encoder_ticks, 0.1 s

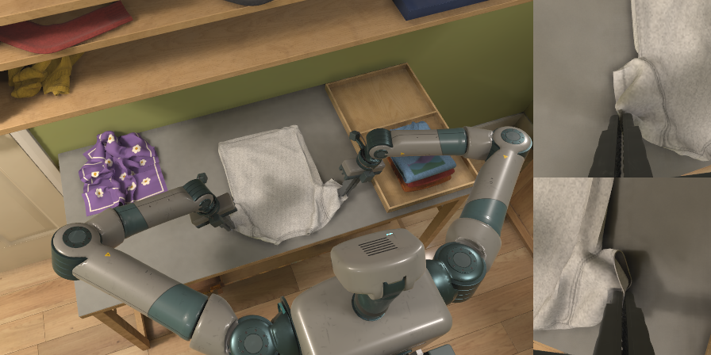R joints 80 54 -92 124 -95 70 -113, 491 -195 833, 0 27 -96, 2 -96 -27, 3. L joints 104 50 -123 123 92 -51 69, 491 196 833, -1 -28 -96, 2 -96 28, 4. Torso joints 651. Base. Camera -108 260 2191, 47 -15 -87, -31 -95 -1
2957,2668,1007,3457,969,2847,767,3,3232,2615,644,3451,3092,1465,2839,4,651,0,0,2048

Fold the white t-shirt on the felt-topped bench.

2956,2672,1007,3455,971,2846,760,0,3232,2619,643,3450,3092,1465,2833,6,651,0,0,2048
